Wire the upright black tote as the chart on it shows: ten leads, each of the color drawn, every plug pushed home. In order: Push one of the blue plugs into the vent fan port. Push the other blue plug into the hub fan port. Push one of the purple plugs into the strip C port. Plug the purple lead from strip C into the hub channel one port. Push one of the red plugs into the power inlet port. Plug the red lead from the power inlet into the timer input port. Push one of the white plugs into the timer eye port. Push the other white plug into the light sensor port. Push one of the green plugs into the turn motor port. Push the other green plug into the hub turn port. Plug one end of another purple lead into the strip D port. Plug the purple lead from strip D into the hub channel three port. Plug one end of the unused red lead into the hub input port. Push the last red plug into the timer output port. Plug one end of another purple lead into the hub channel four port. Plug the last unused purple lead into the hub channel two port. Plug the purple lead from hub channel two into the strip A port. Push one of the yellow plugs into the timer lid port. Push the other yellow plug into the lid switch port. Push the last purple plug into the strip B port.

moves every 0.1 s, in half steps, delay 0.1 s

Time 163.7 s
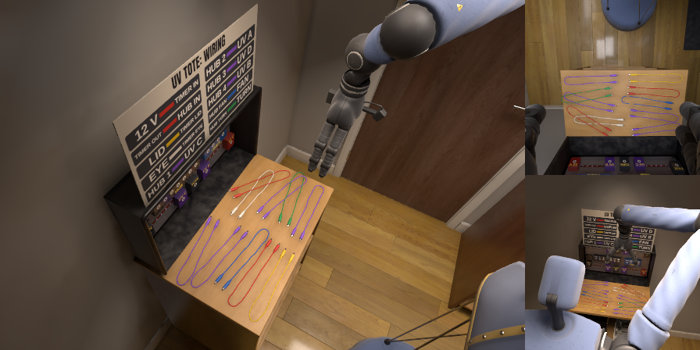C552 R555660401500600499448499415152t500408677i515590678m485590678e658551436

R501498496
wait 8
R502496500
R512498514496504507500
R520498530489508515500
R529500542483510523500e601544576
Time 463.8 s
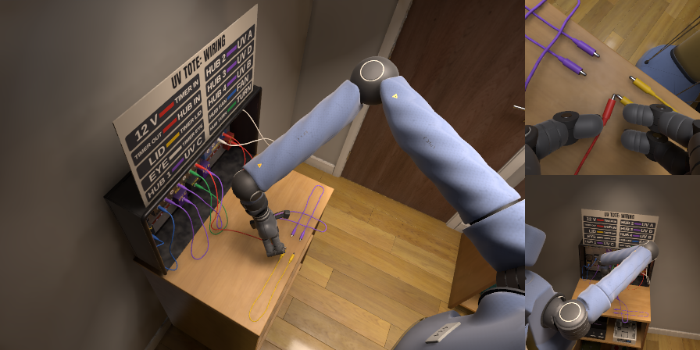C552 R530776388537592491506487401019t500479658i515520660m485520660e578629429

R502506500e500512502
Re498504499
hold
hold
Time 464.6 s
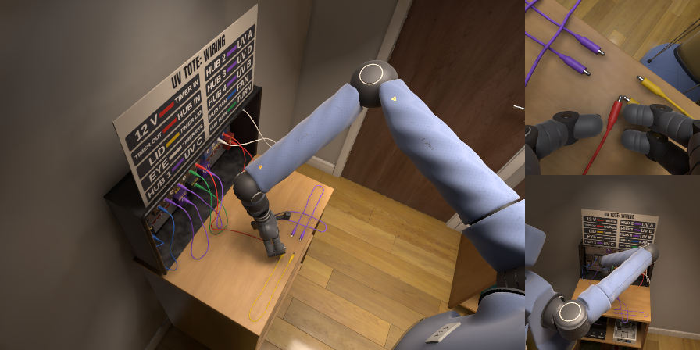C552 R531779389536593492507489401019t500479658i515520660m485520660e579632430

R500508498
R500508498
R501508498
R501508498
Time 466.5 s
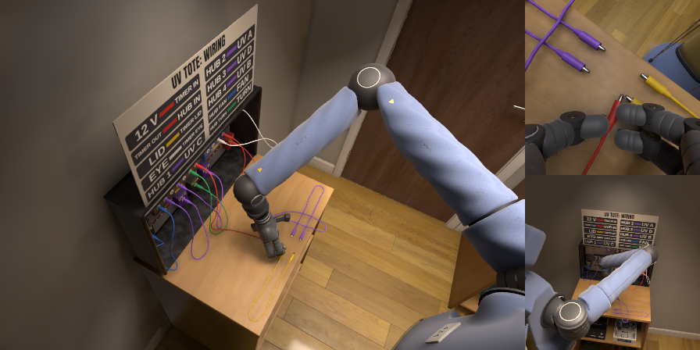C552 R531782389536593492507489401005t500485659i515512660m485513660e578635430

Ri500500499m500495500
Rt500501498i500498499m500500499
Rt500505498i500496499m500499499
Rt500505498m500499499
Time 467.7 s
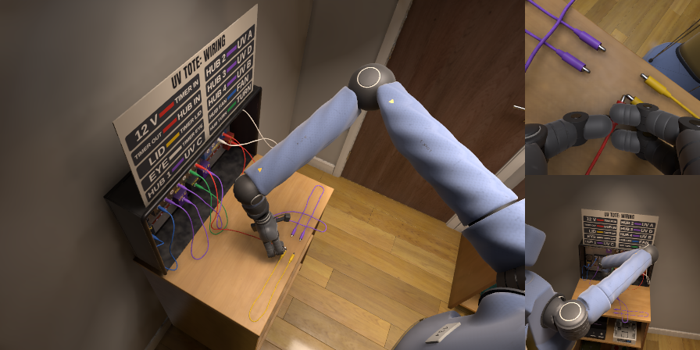C552 R531782389536593492507489401000t500488658i515506658m485510660e578635430

R500494498t500507496i500497499m500494497
R500486498t500508495m500493496
R501476496t500506497i500499500m500493497
R501466496t500503499i500500501m500497500
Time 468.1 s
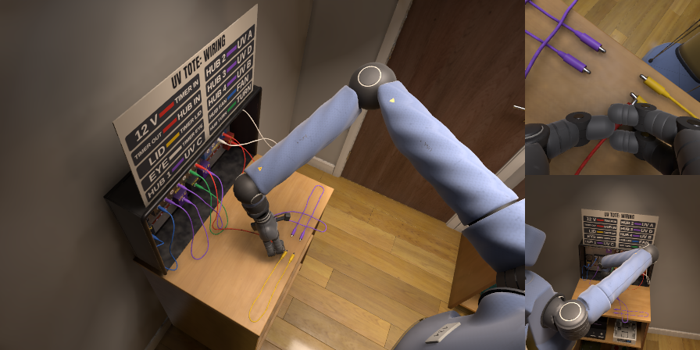C552 R531781389536593492507489401000t500491657i515504658m485508658e578634430

R499456496
R498452499
R500464498t500502499
R501484498
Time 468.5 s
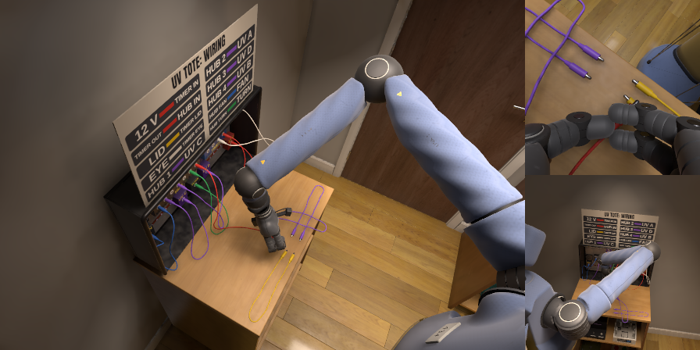C552 R531772389536593492507489401000t500491658i515505659m485507659e581629430

hold
hold
Rt500504498i500499500m500497499
hold
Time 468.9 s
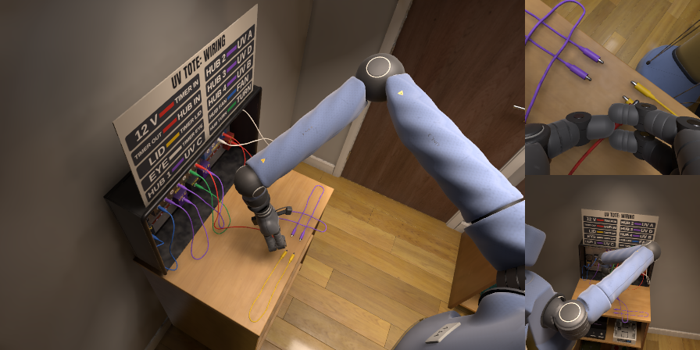C552 R531771389536593492507489401000t500491658i515505659m485507660e581628430

hold
R501474496502504501500t500502499
R500450498505508505500e519468503
R498432500513520511500e539452509
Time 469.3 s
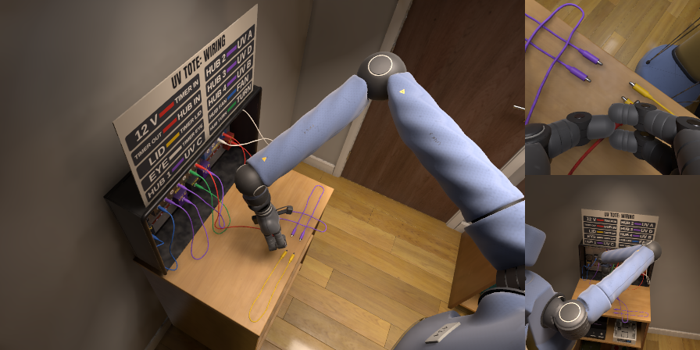C552 R531768389535593492505490401000t500491659i515505659m485507660e582626431

R495426503521534517500
R484428520527544524500
R472440536528550528500
R463456542524556531500
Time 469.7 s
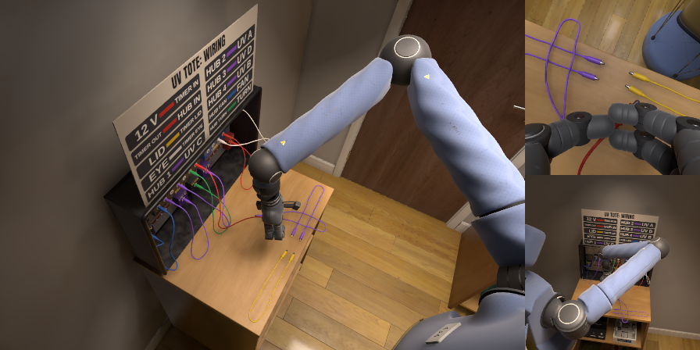C552 R528754393520598501479505402000t500491659i515505659m485507660e593616433

R460468545522558532500e551492516
R462476545521558534500e545498514
R461476543519558536500e543504514
R463476542517558537500e541510515
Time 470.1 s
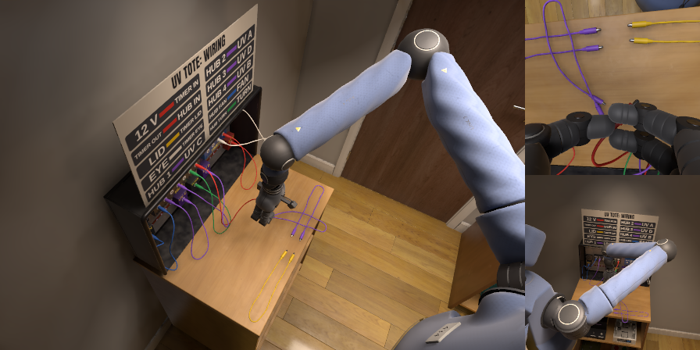C552 R519747403499599512438509422000t500491659i515505659m485507660e603613436

R465478542515558537500e534514514
R465478542514560540500e530516513
R465478540512560540500e523516511
R464480538509558543500e516520508
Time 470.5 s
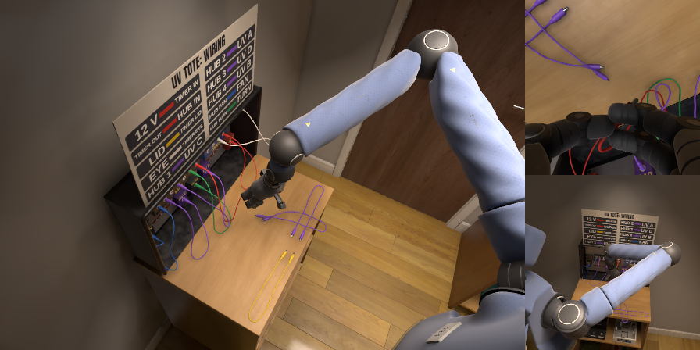C552 R511742414481594527410494457000t500491659i515505659m485507660e610614439

R463480540509558543500e510520508
R463480542507558544500e501520506
R461480541505556544500e495522503
R459478543505554546500e486524501
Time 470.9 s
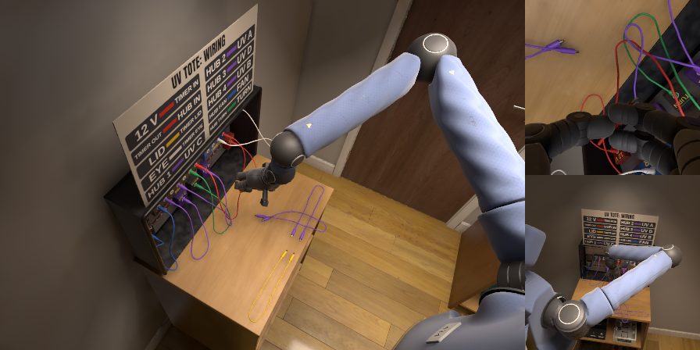C552 R502738424468585542406466498000t500491659i515505659m485507660e611617440

R460482545505554546500e480526501
R455486550505552546500e473532500
R450494554503550547500e467538498
R447506561503546547500e460550498
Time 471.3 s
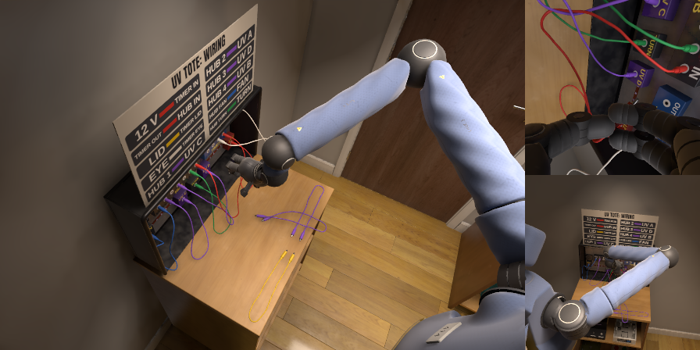C552 R493734435462572558429437531000t500491659i515505659m485507660e607622439

R444518565504542542500e463564499
R444528565505526528500e481586507
R448532563503510512500e507594513
R462526553e516584517
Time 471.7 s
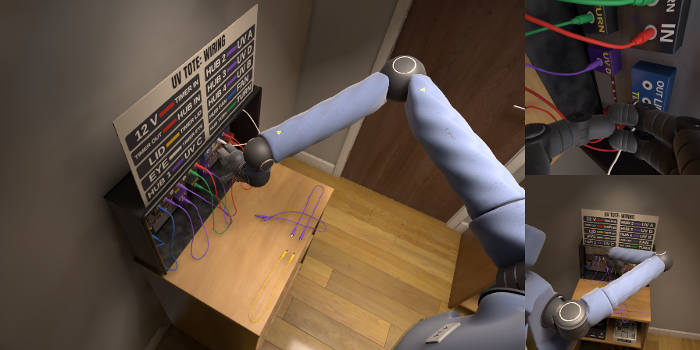C552 R481739450462562568456423545000t500491659i515505659m485507660e600633439

R474516535e516552506
R487508514502498501500t500503498
hold
R499500494t500504497i500498499m500496498
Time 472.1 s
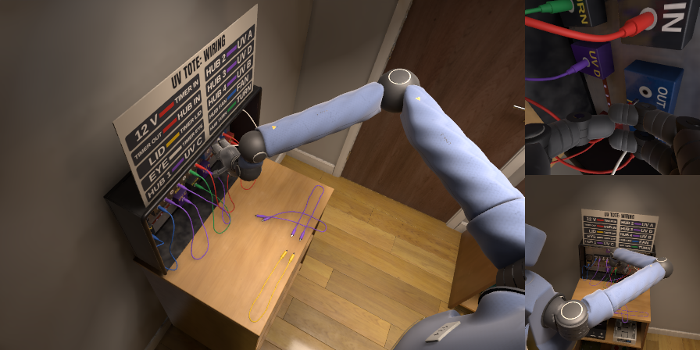C552 R476742457461561569457422545000t500491659i515505659m485507660e601644441

Rt500505497
Rt500504497
Rt500502498i500499500m500497499
R499498496499502504500
